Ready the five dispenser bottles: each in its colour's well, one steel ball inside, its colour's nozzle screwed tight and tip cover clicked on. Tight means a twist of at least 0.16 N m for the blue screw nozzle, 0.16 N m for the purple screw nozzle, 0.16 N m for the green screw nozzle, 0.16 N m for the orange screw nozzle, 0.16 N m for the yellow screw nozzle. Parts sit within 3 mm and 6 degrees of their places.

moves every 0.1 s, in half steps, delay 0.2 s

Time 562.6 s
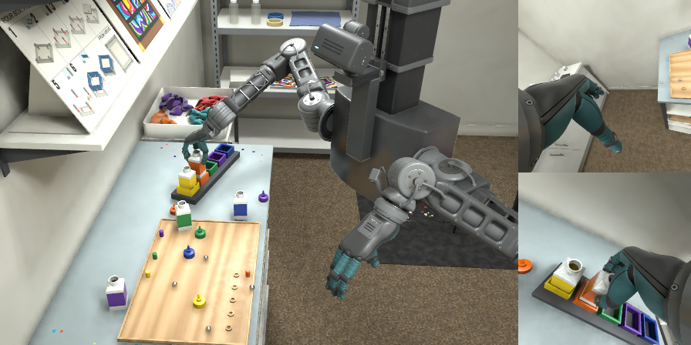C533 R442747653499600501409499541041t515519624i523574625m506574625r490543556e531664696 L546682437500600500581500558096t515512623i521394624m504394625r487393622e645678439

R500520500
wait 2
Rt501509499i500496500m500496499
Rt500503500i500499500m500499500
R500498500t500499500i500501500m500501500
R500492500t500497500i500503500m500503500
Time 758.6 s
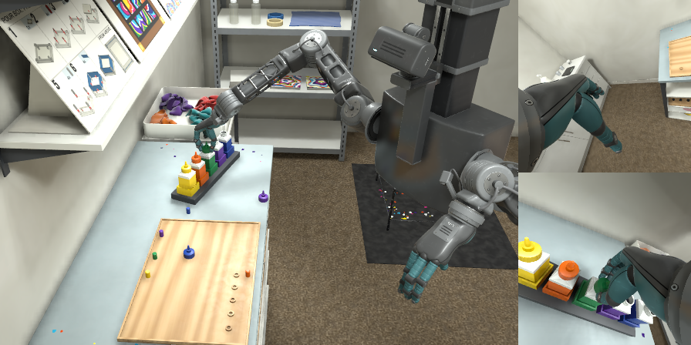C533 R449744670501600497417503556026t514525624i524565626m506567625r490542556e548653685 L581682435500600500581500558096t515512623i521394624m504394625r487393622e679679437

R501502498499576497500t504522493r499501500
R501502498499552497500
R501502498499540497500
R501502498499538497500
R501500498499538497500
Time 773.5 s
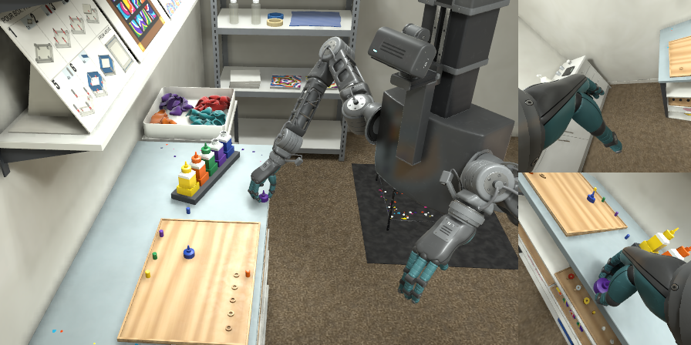C533 R503772632501600500408501460029t515523625i524567626m506567626r490540566e568662693 L581682435500600500581500558096t515512623i521394624m504394625r487393622e679679437

Rt502521494i498493498m500492497
Rt502518495i499491498m500491497r500500497
Rt501519495i499489497m500489496r500500497
Rt501515496i499491498m500490497
Rt501512498i499493499m500492498r500500497
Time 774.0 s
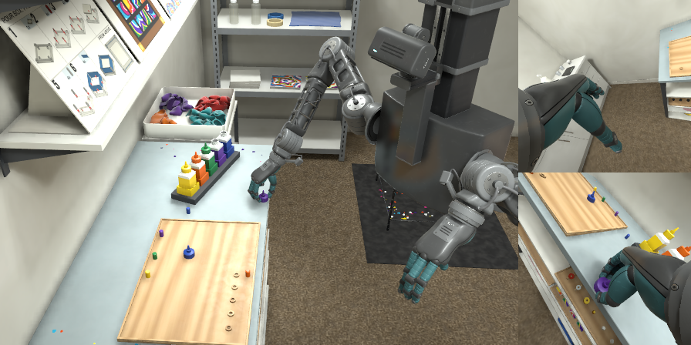C533 R503772632501600500408501460027t515526624i524568625m506568625r490540562e568662693 L581682435500600500581500558096t515512623i521394624m504394625r487393622e679679437

Rt501513497
R499496502r500501497
R496474505500498500500i499494498
R490452513500492500500
R478440532500482500500r500501499
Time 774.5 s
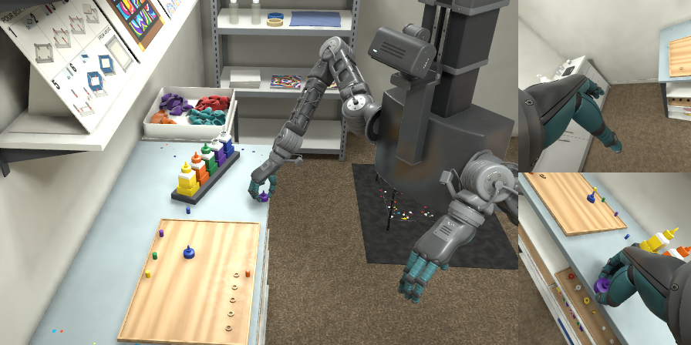C533 R503771632501600500408501460028t515525624i524567625m507568625r490541558e568662693 L581682435500600500581500558096t515512623i521394624m504394625r487393622e679679437

R465440546500474500500
R453442554499468502500t502515496r500501499
R450446557499466502500t502517495i499493498m499491497r500501499
R448446561498464499500t502520494i498491497m499490496
R448446563498462499500
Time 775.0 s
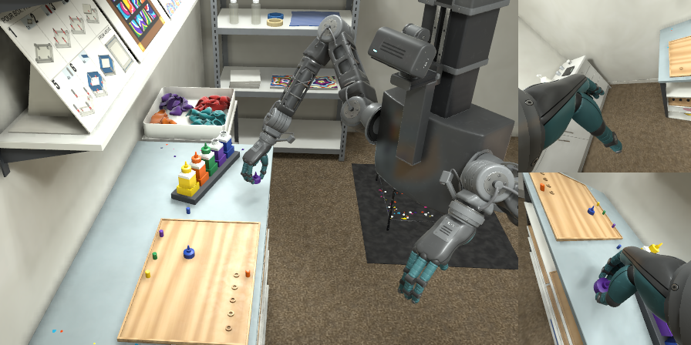C533 R495757642500600500418500442027t515525624i524567625m507568625r490542556e564640683 L581682435500600500581500558096t515512623i521394624m504394625r487393622e679679437

R448446563500460500500
R449448563500460500500i499491498
R449448565500462500500
R447448564500462500500
R447448564500462500500
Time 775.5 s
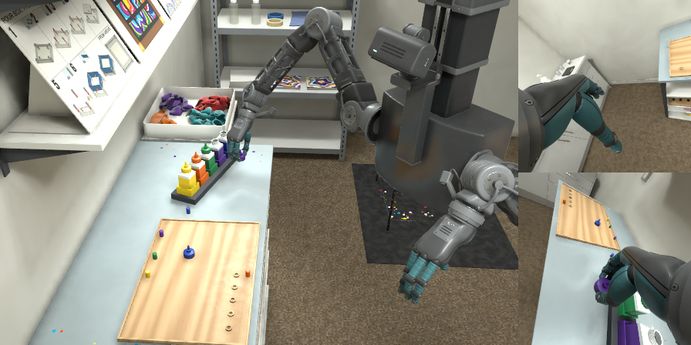C533 R481743658500600500443500418027t515526624i524567625m506568625r490543555e551628670 L581682435500600500581500558096t515512623i521394624m504394625r487393622e678679437

R447448564500462500500
R449456565500462500500
R447464564500462500500
R446482562500462500500
R446504562502462501500
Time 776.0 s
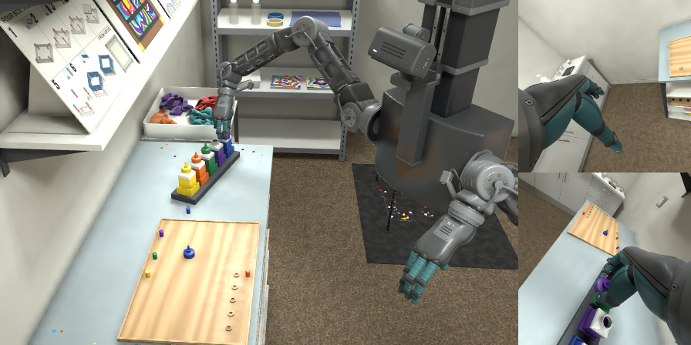C533 R467730674500600499474499403027t515526624i524567625m506568625r490543555e541635670 L581682435500600500581500558096t515512623i521394624m504394625r487393622e679679437

R459530550502470501500
R479548530500484500500
R493544512
R498524504t500516496i499492498m500491497
R497506501t500513497i499494499m500493498
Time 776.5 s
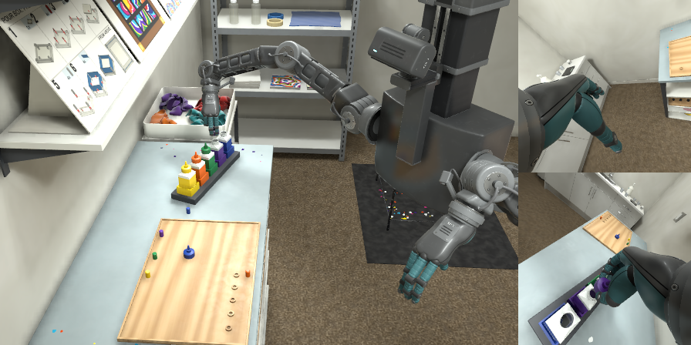C533 R457735686501600499499499400027t515526624i524567625m506568625r490543555e527658673 L581682435500600500581500558096t515512623i521394624m504394625r487393622e678679437

R498502499502500501500
hold
R500500500
hold
hold
